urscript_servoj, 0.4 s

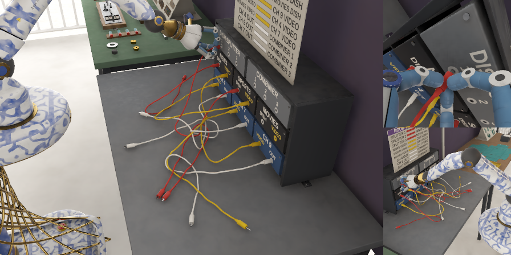R joints -33 45 -29 94 0 -13 82, 770 105 1036, 87 -1 -49, 24 -86 45, 9, tips 0 -14 132, 8 4 129, -12 6 131. Torso joints 571. Base. Camera 318 -1071 1628, 23 76 -60, 96 -29 -1
servoj([-0.5728, 0.7793, -0.5098, 1.6388, -0.0005, -0.2304, 1.4331])
rq_move(239)
set_thumb([0.000, -0.014, 0.132])
set_index([0.008, 0.004, 0.129])
set_middle([-0.012, 0.006, 0.131])
set_torso([0.571])
set_base([0.000, 0.000, 0.0000])

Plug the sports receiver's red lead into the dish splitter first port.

servoj([-0.6864, 0.8706, -0.6329, 1.7340, 0.1680, -0.5654, 1.4098])
rq_move(255)
set_thumb([0.000, -0.008, 0.128])
set_index([0.006, 0.003, 0.128])
set_middle([-0.005, -0.001, 0.125])
set_base([0.000, 0.000, -0.0001])
